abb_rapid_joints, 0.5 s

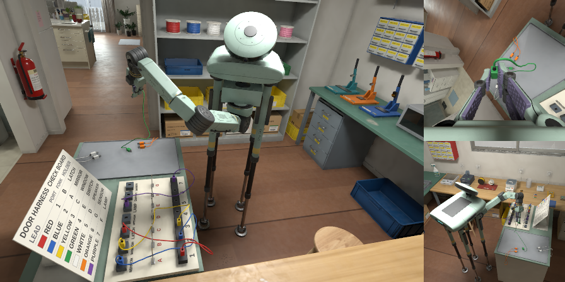R joints 23 109 59 84 54 90 90, 298 -519 401, -49 -31 -81, 39 76 -53, 13. Torso joints 614. Base. Camera 1381 -20 861, -84 -8 -54, -14 99 7
MoveAbsJ [22.7,108.8,59.2,83.6,54.4,89.6,90.5], vmax, fine, tool0;
g_MoveTo 13.1;
Set_torso [613.7];
Set_base [0.0,0.0,0.0];

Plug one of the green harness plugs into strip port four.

MoveAbsJ [14.5,113.2,45.5,88.9,57.4,81.5,48.5], vmax, fine, tool0;
g_MoveTo 0.3;
Set_torso [614.8];
Set_base [-0.1,-0.1,0.0];
